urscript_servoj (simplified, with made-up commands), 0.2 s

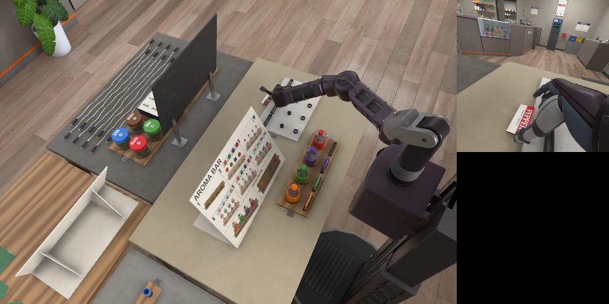R joints 84 35 -116 64 44 -64 150, 667 -326 36, 53 2 -85, 9 -100 3, 49, tips 13 -2 105, 13 81 106, 5 37 62, -8 33 56, -18 33 50. Torso joints 667. Base. Camera 91 569 1201, 39 -39 -83, -78 -62 -8
servoj([1.4701, 0.6043, -2.0261, 1.1135, 0.7629, -1.1157, 2.6252])
rq_move(101)
set_thumb([0.013, -0.002, 0.105])
set_index([0.013, 0.081, 0.106])
set_middle([0.005, 0.037, 0.062])
set_ring([-0.008, 0.033, 0.056])
set_little([-0.018, 0.033, 0.050])
set_torso([0.667])
set_base([0.000, 0.000, 0.0000])

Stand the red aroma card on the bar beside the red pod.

servoj([1.4495, 0.5891, -2.0232, 1.0855, 0.7575, -1.1030, 2.6289])
set_ring([-0.008, 0.034, 0.056])
set_base([0.000, 0.000, -0.0001])
